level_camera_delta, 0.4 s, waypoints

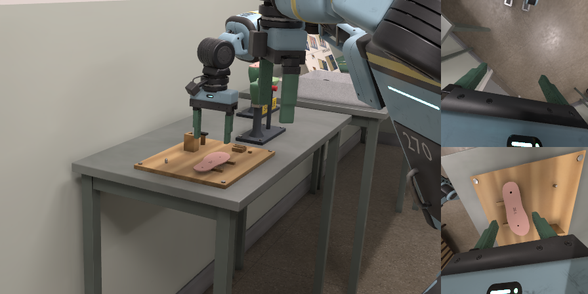R -2 397 1382, 0 100 1, -91 0 41, 72. L 94 196 871, 0 100 0, 20 0 -98, 110. Base. Camera 478, 1 29 96, 100 -5 0

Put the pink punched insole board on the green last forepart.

R495502495499503500500 L500500500 B500500500
